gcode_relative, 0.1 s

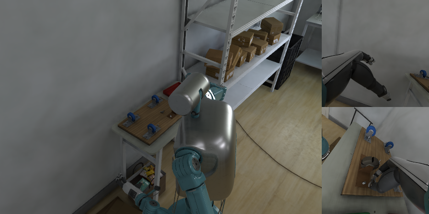R 265 -617 65, 0 0 -100, 79 62 0, 4, tips 15 33 124, 16 59 125, 7 44 66. L 361 183 162, 33 -82 -47, -91 -13 -40, 96, tips 15 12 123, 21 -106 124, 4 -106 125. Base. Camera 12 957 1316, 19 -76 -63, -97 -24 0

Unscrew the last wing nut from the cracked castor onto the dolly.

T1 G91 G1 X14.2 Y-6.8 Z0.1 A0.0 B0.0 C-5.3 S0.0
